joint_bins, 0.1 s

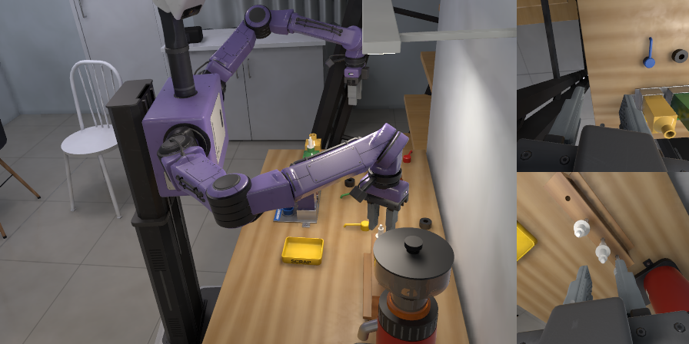R joints 102 62 87 84 -43 -122 11, 544 -391 213, -1 0 -100, 80 -60 -1, 32. L joints 139 35 30 81 -20 -90 21, 570 320 232, 0 0 -100, -39 -92 0, 46. Torso joints 705. Base. Camera 370 -1279 905, -9 86 -51, 99 5 -10

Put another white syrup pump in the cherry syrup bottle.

126 128 128 129 125 131 126 86 128 128 128 128 128 128 128 125 128 128 128 128
